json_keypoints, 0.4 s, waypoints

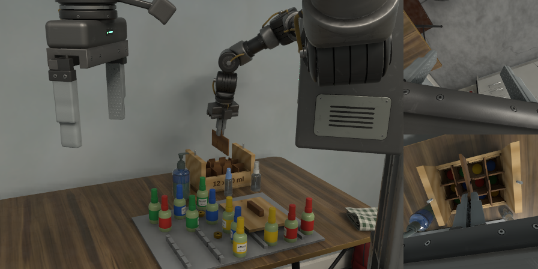R 423 -668 957, 13 -17 -98, -80 -60 0, 3. L 368 445 1300, 0 0 -100, 0 100 0, 110. Base. Camera 127 914 1441, 22 -93 -29, -97 -23 0
{"right": {"points": [407.3, -647.6, 1074.0, 432.0, -661.0, 956.8, 413.6, -675.0, 956.8]}, "left": {"points": [367.7, 445.0, 1420.0, 367.7, 510.0, 1300.0, 367.7, 380.0, 1300.0]}, "base": [0.0, 0.0, 0.000]}

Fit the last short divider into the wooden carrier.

{"right": {"points": [408.9, -648.1, 1007.9, 431.5, -661.8, 890.4, 415.4, -674.0, 890.5]}, "left": {"points": [367.9, 445.2, 1419.9, 367.9, 510.2, 1299.8, 367.9, 380.2, 1299.9]}, "base": [0.2, 0.0, 0.000]}
